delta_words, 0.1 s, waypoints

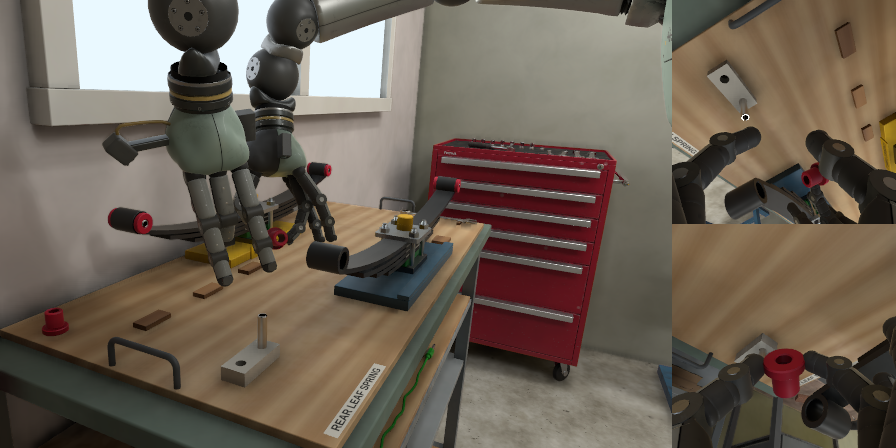R -78 199 677, 7 94 -33, 91 8 40, 26, tips 0 -22 144, 23 78 145, 0 21 146, -23 77 145. L -134 155 542, -3 95 32, -54 -28 79, 33, tips 0 26 145, 23 -98 133, 0 -25 146, -23 -101 131. Base. Camera 343, 1 26 97, 100 -5 0

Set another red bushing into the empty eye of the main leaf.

R right 3 near 10 tipaway 4 ccw 8 tipleft 1 close 14t500510497i500501500m500483494r500500500 L left 4 near 23 tipnear 5 ccw 9 tipright 2 open 1t500501500i500496496m500500500r500498498 B500500500
